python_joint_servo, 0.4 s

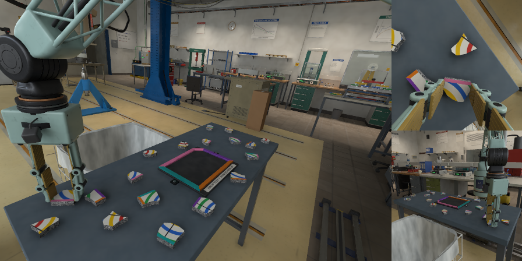R joints -27 65 63 0 52 -110, 926 457 885, 0 0 -100, 69 73 0, 56. Torso joints 223. Camera 423 563 1258, 54 -75 -37, -78 -62 9
arm.servo_j([-0.472, 1.142, 1.097, -0.001, 0.904, -1.914])
arm.gripper.move(0.056)
torso.move(0.223)

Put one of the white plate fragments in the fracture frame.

arm.servo_j([-0.472, 1.136, 1.099, -0.002, 0.909, -1.915])
arm.gripper.move(0.046)
